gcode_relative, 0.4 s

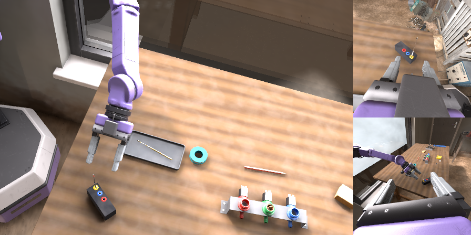R 409 -38 330, 47 83 -31, 88 -45 14, 94. L 590 186 84, 47 -70 -53, -83 -56 0, 60. Camera 1015 -63 1102, -35 41 -84, 64 76 11

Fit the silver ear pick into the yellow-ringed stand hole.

T2 G91 G1 X-17.4 Y25.5 Z39.2 A0.1 B-0.1 C0.2 S60.4
